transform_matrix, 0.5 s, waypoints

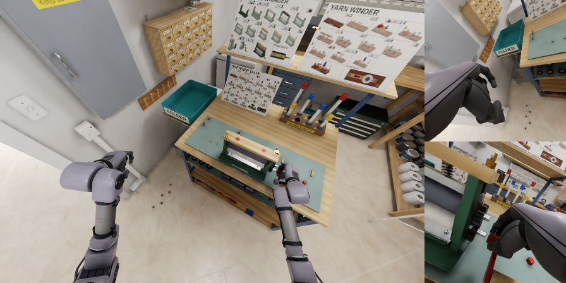R 552 -380 98, 35 6 -93, 83 -49 28, 16, tips 15 30 124, 22 61 125, 5 61 125, -12 42 56, -28 40 51. L 487 357 290, 4 3 -100, -99 -14 -4, 17, tips 16 -24 108, 23 -69 110, 5 -44 74, -11 -40 66, -27 -38 60. Base. Head 0 55. Camera 232 0 852, 57 0 -82, 0 -100 0
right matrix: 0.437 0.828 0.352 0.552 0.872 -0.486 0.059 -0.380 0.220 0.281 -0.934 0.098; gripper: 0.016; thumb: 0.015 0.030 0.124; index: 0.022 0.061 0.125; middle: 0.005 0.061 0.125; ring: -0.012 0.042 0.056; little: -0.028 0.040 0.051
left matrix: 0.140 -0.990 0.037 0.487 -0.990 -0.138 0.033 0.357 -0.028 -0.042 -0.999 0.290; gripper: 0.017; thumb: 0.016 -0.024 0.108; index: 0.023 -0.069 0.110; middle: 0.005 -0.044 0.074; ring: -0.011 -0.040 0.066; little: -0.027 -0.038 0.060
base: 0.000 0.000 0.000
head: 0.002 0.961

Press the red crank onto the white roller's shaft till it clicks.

right matrix: 0.437 0.841 0.319 0.557 0.866 -0.489 0.103 -0.372 0.243 0.231 -0.942 0.099; gripper: 0.002; thumb: 0.021 0.071 0.104; index: 0.020 0.042 0.117; middle: 0.005 0.039 0.113; little: -0.027 0.040 0.051
left gripper: 0.018; index: 0.023 -0.070 0.110; ring: -0.012 -0.040 0.065
